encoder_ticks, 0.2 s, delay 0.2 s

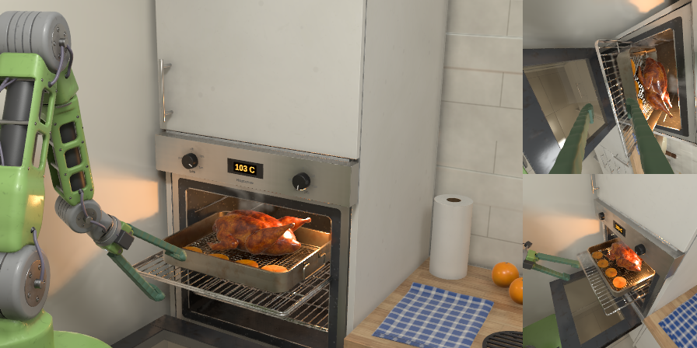R joints 68 21 145 43 -35 76, 151 -524 55, -13 -71 -69, -12 -68 72, 84. Torso joints 110. Camera -895 730 788, 51 -81 -29, -85 -53 0
2820,2284,3694,2532,1654,2914,84,110

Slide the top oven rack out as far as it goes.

done
